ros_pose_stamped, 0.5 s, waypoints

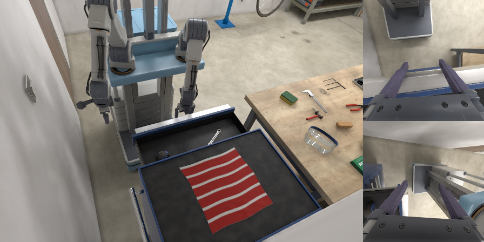R 531 -333 237, -37 -2 -93, -93 2 37, 80. L 529 84 51, -20 9 -98, 1 100 9, 80. Camera 1247 -330 1028, -55 31 -78, 39 92 9
right_pose: {position: {x: 0.5314, y: -0.3331, z: 0.2371}, orientation: {x: 0.691, y: -0.699, z: -0.123, w: 0.141}}
right_gripper: {position: 0.0795}
left_pose: {position: {x: 0.5290, y: 0.0835, z: 0.0507}, orientation: {x: -0.003, y: -0.994, z: -0.043, w: 0.100}}
left_gripper: {position: 0.0800}

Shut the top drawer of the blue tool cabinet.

right_pose: {position: {x: 0.4616, y: -0.4125, z: 0.2990}, orientation: {x: 0.642, y: -0.697, z: -0.025, w: 0.318}}
left_pose: {position: {x: 0.6535, y: 0.0811, z: 0.0516}, orientation: {x: -0.002, y: -1.000, z: -0.002, w: -0.003}}
